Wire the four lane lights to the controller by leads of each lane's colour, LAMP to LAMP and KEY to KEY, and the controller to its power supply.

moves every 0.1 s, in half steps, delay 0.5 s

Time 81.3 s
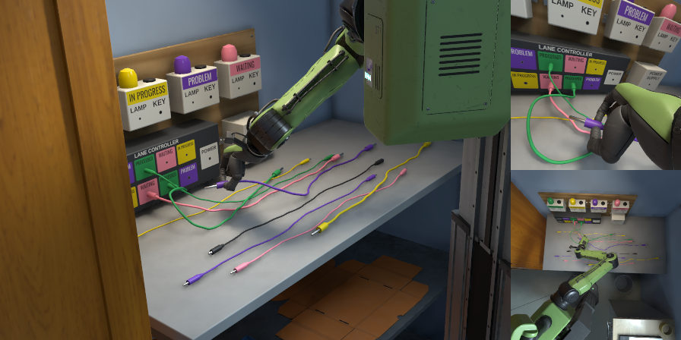C521 R475636586462593503478488597002t517534606i519558608m506545563r490542556e555559593

R504484523505526503500
R502492512503514503500
R500496506501506502500
hold
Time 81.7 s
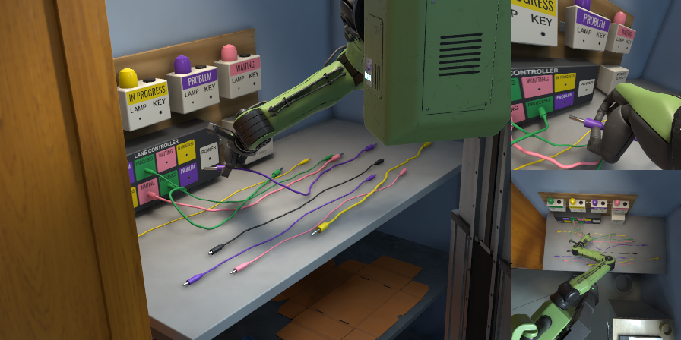C521 R475631597461589524515480597002t517534606i519558608m506545563r490542556e555570589

hold
R492512509497512503500
R484528521493524504500
R477540525488532502500
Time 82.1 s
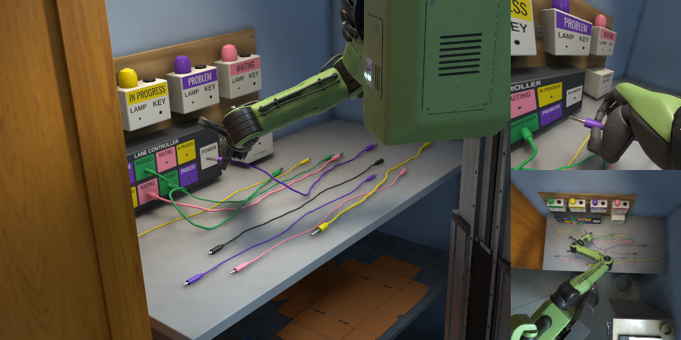C521 R476628602463587533531478592002t517534606i519558608m506545563r490542556e553575586

R472544523486536502500
R471546522486536502500
R474546522486534499500
R477542519487528497500
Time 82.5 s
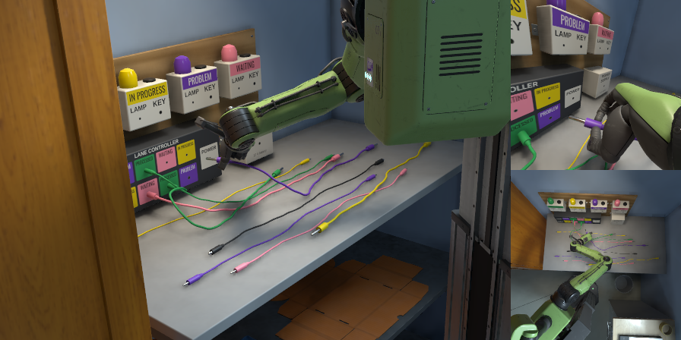C521 R475630603464587534537480591002t517534606i519558608m506545563r490542556e552576585

R480534514487522497500
R485526510490518498500
R490520506492512496500
R494510502496506498500
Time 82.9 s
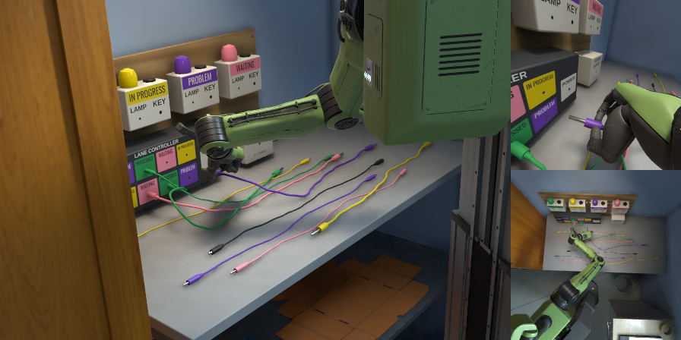C521 R469640608472590533559489580002t517534606i519558608m506545563r490542556e542588576

R498502501
hold
hold
R492500506500500503500
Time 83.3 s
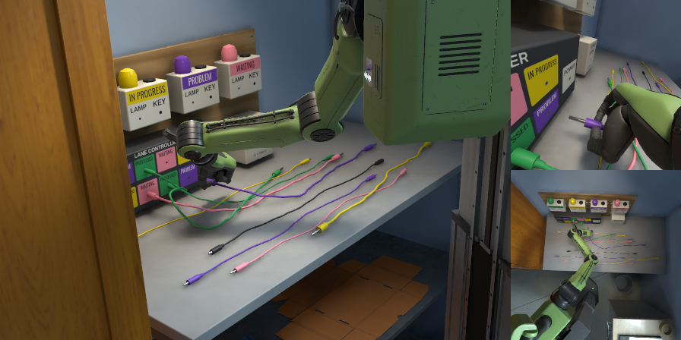C521 R465647611479593529571494570001t517534606i519558608m506545563r490542556e530593569

R485500513500498506500
R480498517501498507500
R482498515501498507500
R483498514500498506500
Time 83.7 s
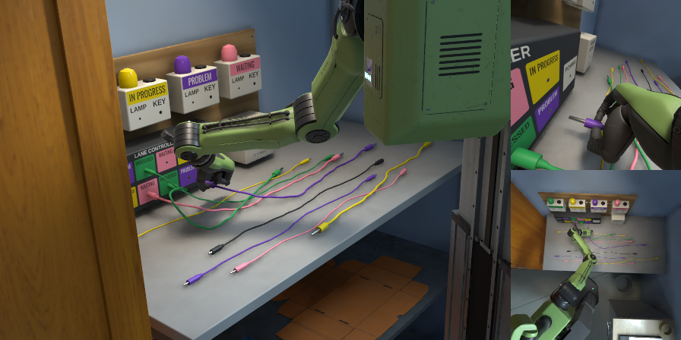C521 R465648611480594528572494569001t517534606i519558608m506545563r490542556e528593567

R487500513501498504500
R491500511500498503500
R492498506
R494498505
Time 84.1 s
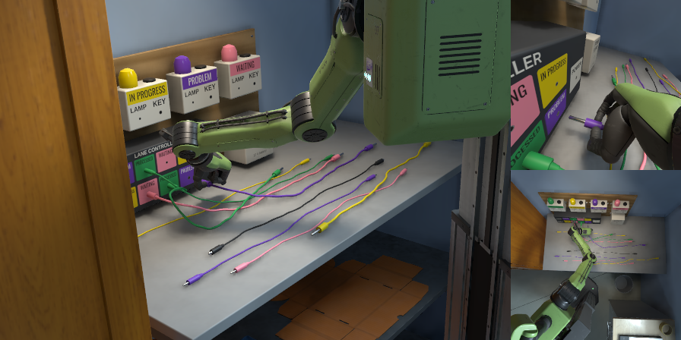C521 R462648614476593528572497570001t517534606i519558608m506545563r490542556e526592568

R494500505500500503500
R495500504
R495500504
hold
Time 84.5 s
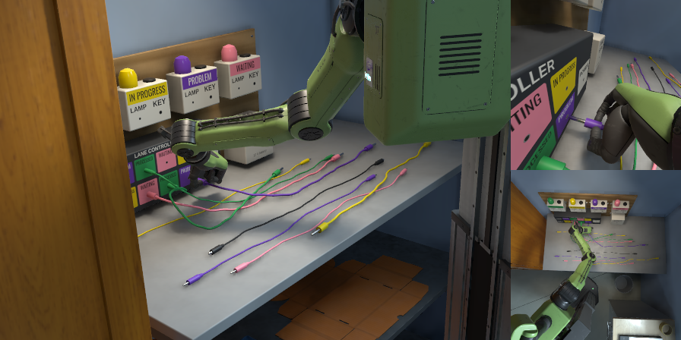C521 R459648617474592528571499571001t517534606i519558608m506545563r490542556e525591568

hold
hold
hold
R495500504t504523485i505478484r500501500
